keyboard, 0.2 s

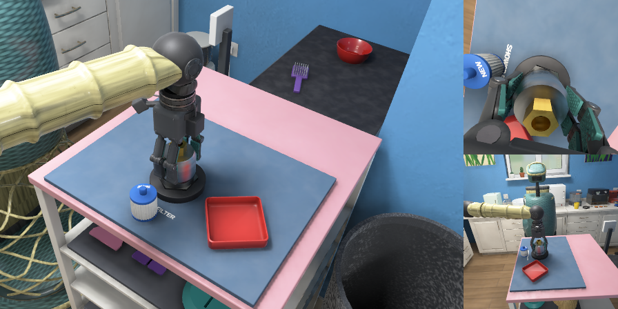R -58 599 646, 1 100 1, 49 -1 87, 70. Camera 1531, 5 66 75, 100 -8 0

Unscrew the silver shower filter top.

> q23 x9
